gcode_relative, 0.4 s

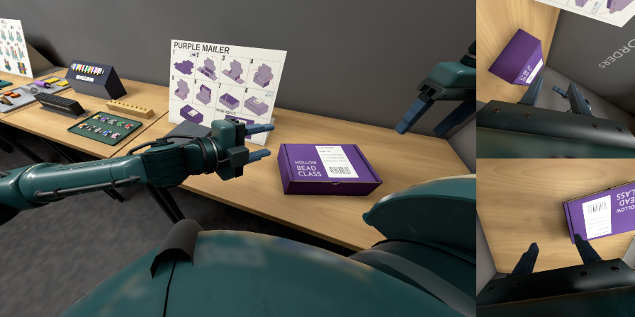R 261 -483 192, -1 -1 -100, 34 94 -1, 70. L 347 -158 164, 24 -95 -19, 30 -11 95, 50. Base. Head -16 48. Camera 105 -22 400, 65 -19 -74, -28 -96 0

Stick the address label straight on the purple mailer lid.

T2 G91 G1 X5.2 Y6.8 Z1.8
